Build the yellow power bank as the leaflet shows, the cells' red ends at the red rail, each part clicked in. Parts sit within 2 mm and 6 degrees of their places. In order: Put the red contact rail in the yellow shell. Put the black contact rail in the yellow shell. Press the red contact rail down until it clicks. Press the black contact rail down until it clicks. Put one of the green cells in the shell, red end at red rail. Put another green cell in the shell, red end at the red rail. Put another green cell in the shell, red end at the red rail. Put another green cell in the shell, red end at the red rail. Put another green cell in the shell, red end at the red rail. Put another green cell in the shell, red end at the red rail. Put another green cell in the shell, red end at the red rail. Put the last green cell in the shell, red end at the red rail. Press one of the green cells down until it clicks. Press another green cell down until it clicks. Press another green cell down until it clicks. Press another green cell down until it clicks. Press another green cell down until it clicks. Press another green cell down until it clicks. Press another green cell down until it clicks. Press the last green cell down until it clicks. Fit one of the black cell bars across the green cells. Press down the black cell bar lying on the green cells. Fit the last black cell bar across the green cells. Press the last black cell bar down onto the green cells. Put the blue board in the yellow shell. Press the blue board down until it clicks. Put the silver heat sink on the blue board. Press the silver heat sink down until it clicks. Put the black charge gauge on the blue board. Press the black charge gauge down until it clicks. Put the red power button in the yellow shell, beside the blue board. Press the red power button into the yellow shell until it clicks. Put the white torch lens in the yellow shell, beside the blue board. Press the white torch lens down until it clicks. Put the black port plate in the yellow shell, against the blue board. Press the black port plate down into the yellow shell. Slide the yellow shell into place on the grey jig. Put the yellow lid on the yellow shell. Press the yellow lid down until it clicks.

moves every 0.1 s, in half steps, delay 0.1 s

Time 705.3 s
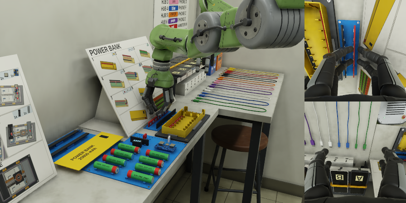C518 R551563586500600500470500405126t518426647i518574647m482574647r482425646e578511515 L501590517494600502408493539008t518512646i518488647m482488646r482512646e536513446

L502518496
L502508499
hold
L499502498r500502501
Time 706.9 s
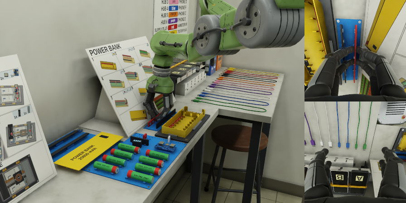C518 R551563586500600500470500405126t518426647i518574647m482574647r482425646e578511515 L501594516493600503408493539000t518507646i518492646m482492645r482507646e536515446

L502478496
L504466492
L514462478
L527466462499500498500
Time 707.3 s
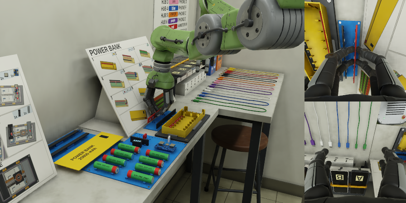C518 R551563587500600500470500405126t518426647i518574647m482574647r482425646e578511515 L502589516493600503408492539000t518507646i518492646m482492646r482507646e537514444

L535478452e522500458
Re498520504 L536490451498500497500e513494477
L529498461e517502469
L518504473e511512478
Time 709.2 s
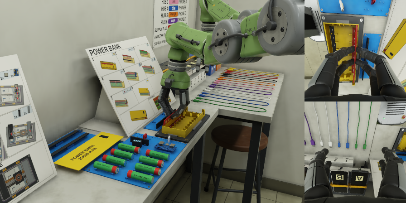C518 R551563586500600500470500405126t518426647i518574647m482574647r482425646e578513515 L514587502495600500408495538000t518507646i518492646m482492646r482507646e545516431

L499508498
L497506499
L497502499
hold
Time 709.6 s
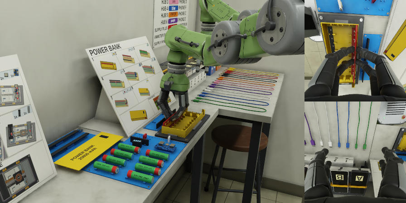C518 R551563586500600500470500405126t518426647i518574647m482574647r482425646e578513515 L514589503495600500408495538000t518507646i518492646m482492646r482506646e545517431

hold
Lt500492496i500512494m500511495r500489495
Lt500497499i500504499m500504499r500496499
Lt500501500i500499500m500499500r500501500
Li500499500m500499500r500501500
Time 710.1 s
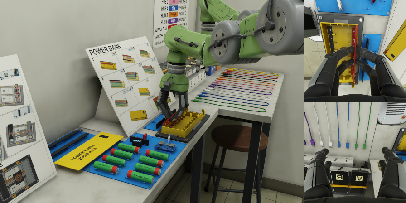C518 R551563586500600500470500405126t518426647i518574647m482574647r482425646e578513515 L513589503495600500408495538001t518508646i518491647m482491646r482507646e545517431

Lt500502499i500499499m500499499r500502499
Lt500502500i500498500m500498500r500502500
Lt500505500i500495500m500495500r500505500
Li500495500r500505501
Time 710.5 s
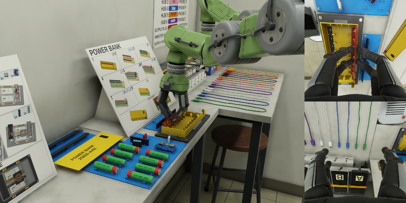C518 R551563586500600500470500405126t518426647i518574647m482574647r482425646e578513515 L513589503495600500408495538004t518510646i518489646m482489646r482509646e545517431

Lt500504501r500505501
hold
hold
L502504499501500497500
L499508498499502496500
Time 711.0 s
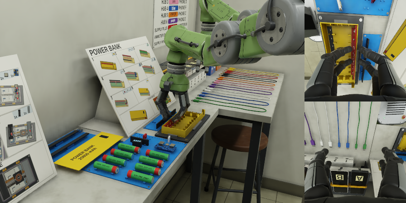C518 R551563586500600500470500405126t518426647i518574647m482574647r482425646e578513515 L513589503495600500408495538015t518515647i518485647m482485646r482515647e545517431

L499510498500502493500
L499508498501502494500
L499506498501502497500
hold
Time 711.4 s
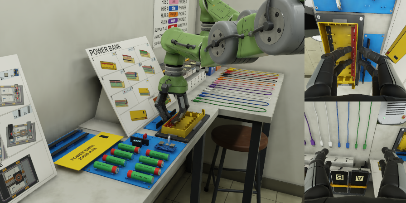C518 R551563586500600500470500405126t518426647i518574647m482574647r482425646e578513515 L513591503499600500408499539015t518515647i518485647m482485646r482515647e543517432

hold
Lt500496500i500503500m500502501r500497500
Lt500494500i500505500m500504501r500495500
Lt500494500m500504500r500495500
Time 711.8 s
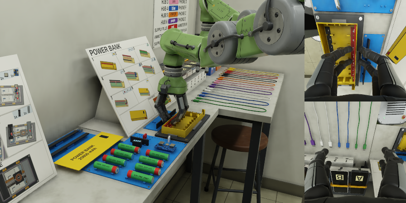C518 R551563586500600500470500405126t518426647i518574647m482574647r482425646e578513515 L513591503500600500408500540011t518513647i518486647m482486647r482514647e543517432

Lt500494500i500505500m500506500r500494500
Lt500494500i500505500m500506500r500494500
Lt500499500i500501500m500503500r500494500
Lt500496497i500505497m500505497r500495497
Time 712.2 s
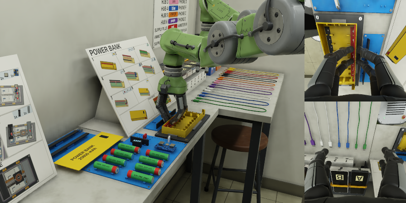C518 R551563586500600500470500405126t518426647i518574647m482574647r482425646e578513515 L513591503499600500408499540002t518508648i518489647m482490648r482508648e543517432

Lt500492496i500511495m500511495r500491495
Lt500489495i500515493m500515493r500487493
Li500514494
Li500513494m500513494
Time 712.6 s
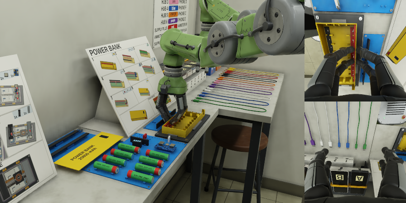C518 R551563586500600500470500405126t518426647i518574647m482574647r482425646e578513515 L513591503500600500408500540001t518507647i518490646m482491647r482508647e543517432

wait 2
Lt500495498i500507497m500507497r500494497
Lt500499500i500500501m500500501r500499500
Lt500501500i500499500m500499500r500501500
Lt500502500i500499500m500499500r500501500
Lt500502499i500498499m500498499r500502499
Lt500503499i500497499m500497499r500503499
Lt500506500i500494500m500495500r500506500
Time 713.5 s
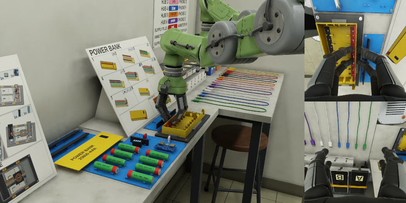C518 R551563586500600500470500405126t518426647i518574647m482574647r482425646e578513515 L513591503499600500408500540006t518510647i518488646m482488647r482510646e543517432

Lt500505500i500496500m500497500
Li500499500m500498500
hold
L502492499
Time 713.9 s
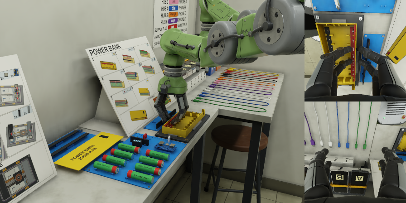C518 R551563586500600500470500405126t518426647i518574647m482574647r482425646e578513515 L513591503499600500408500540015t518515647i518484646m482485647r482515647e543517432

L502480499
L500476500499500498500
L498482504
L491488518497500492500t500499500i500501500m500501500r500499500
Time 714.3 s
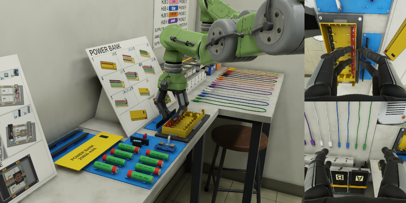C518 R551563586500600500470500405126t518426647i518574647m482574647r482425646e578513515 L513588503500600500408500540015t518515647i518485646m482484647r482516647e543516433

L480490541494500485500t500496499i500505499m500506498r500494498
L474490550493500483500t500498500i500501500m500502500r500497500
L480494541495498486500t500499500i500501500m500502500r500498500
L489498522497498492500t500496499i500505498m500506498r500494498
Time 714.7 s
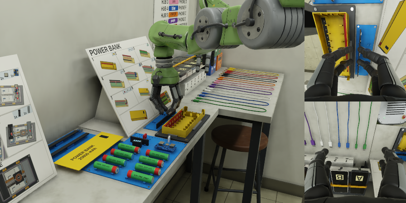C518 R551563587500600500470500405126t518426647i518574647m482574647r482425646e578513515 L509586512510599495409511540010t518513646i518487646m482487646r482512646e536511444

Lt500499500i500500501m500501500r500499500
Lt500497499i500504499m500504499r500495499
Lt500501501i500499502m500497502r500503502
Li500499501m500498501r500503501
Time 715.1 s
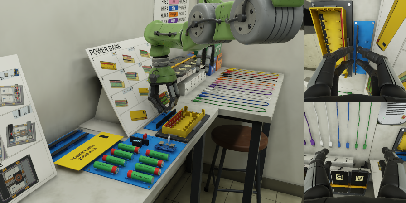C518 R551563586500600500470500405126t518426647i518574647m482574647r482425646e578513515 L508586513512599494409514539005t518510646i518490646m482491645r482509646e533508449

Lr500503501
hold
hold
hold
